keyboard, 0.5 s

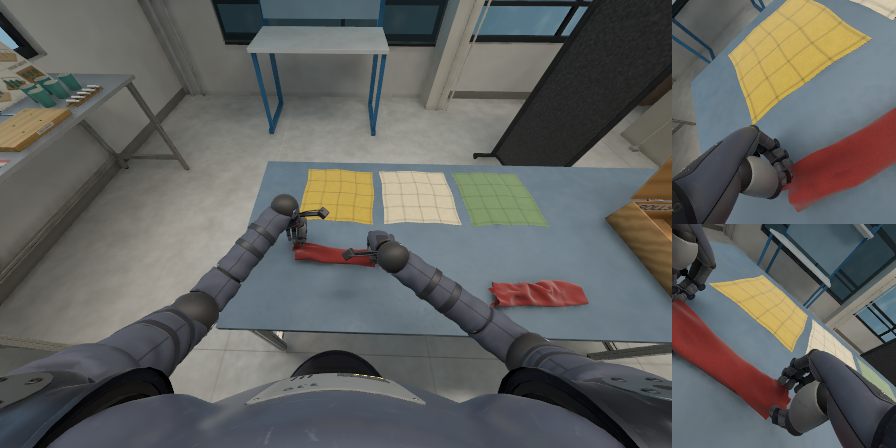R 117 651 349, 0 100 4, 2 -4 100, 31, tips 15 24 124, 21 70 125, 4 70 125, -13 71 122, -27 72 110. L -120 677 405, 0 93 -38, -2 -38 -93, 0, tips 15 -43 122, 21 -57 125, 4 -56 125, -12 -52 122, -28 -54 109. Base. Head 0 54. Camera 716, 0 81 58, 100 0 0

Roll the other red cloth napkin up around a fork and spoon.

R> d6 f26 s7 i4 x5 thumb 0 3 0 index 0 -1 0 middle 0 -3 0 ring 0 -2 0 little 0 -1 0
